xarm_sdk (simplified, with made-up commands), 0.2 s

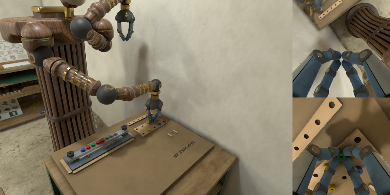R 560 257 60, 0 0 -100, 98 -20 0, 20, tips 0 -21 179, 20 0 180, -1 19 180, -19 0 180. L 289 254 621, 0 0 -100, 0 -100 0, 10, tips 0 14 179, 14 0 178, 0 -15 179, -14 0 178. Base. Camera 1169 -783 867, -49 74 -46, 82 57 4
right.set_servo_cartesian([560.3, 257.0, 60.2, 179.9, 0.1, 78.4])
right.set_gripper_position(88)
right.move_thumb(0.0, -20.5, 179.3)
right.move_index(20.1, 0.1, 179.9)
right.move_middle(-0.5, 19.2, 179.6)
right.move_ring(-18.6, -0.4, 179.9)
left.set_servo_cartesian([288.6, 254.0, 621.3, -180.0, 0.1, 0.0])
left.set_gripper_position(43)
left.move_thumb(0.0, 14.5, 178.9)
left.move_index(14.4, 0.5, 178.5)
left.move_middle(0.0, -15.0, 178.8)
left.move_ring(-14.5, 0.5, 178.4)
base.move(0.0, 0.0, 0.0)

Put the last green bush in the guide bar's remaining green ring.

right.set_servo_cartesian([560.0, 256.1, 57.8, 180.0, 0.3, 78.4])
right.set_gripper_position(10)
right.move_thumb(0.0, -9.8, 174.9)
right.move_index(7.5, 0.1, 173.4)
right.move_middle(0.5, 7.1, 173.2)
right.move_ring(-8.7, -0.4, 173.3)
left.set_servo_cartesian([288.7, 253.7, 621.4, -179.9, 0.1, 0.0])
left.move_index(14.7, 0.4, 178.6)
left.move_middle(0.0, -15.1, 178.8)
left.move_ring(-14.8, 0.4, 178.6)
base.move(-0.2, -0.1, 0.0)
